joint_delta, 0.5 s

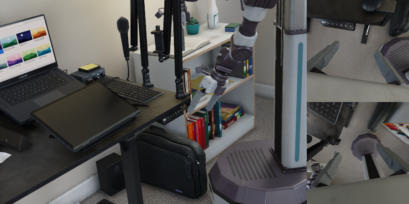R joints 11 -7 -45 94 9 -107 37, 372 62 905, 0 0 -100, 0 -100 0, 104. L joints 15 47 -93 79 18 -25 34, 335 293 712, 50 -11 -86, -69 -66 -31, 104. Torso joints 916. Camera 521 1861 1440, -1 -92 -40, -99 5 -10

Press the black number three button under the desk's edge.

R500500502500500500498500 L446594491567564536478500
